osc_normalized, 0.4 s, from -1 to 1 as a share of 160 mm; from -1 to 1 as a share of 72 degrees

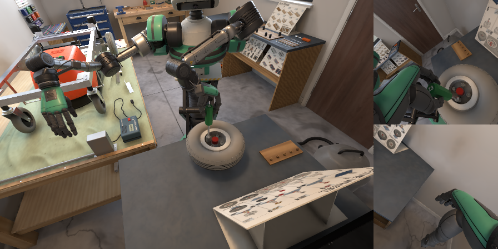R 584 -436 281, 0 0 -100, 89 46 0, 95, tips 15 -8 124, 21 102 126, 4 102 125, -12 103 122, -27 100 104. L 489 61 256, 1 -1 -100, 51 -86 1, 26, tips 15 -27 124, 24 -68 125, 6 -67 125, -10 -40 66, -21 -39 59. Base. Camera 1016 50 690, -72 -11 -69, -8 99 -7

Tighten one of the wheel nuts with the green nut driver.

[0.000, 0.000, 0.000, 0.000, 0.000, 0.000, -0.99, 0.000, 0.000, 0.000, 0.000, 0.000, 0.000, 0.000, 0.000, 0.000, 0.000, 0.000, 0.000, 0.000, 0.000, 0.000, 0.002, -0.001, -0.003, 0.001, 0.000, -0.191, 0.81, -0.004, -0.014, -0.004, -0.003, 0.016, -0.001, 0.001, 0.014, -0.002, 0.000, 0.001, -0.028, 0.005, -0.007, -0.028, 0.000, 0.000, 0.000]
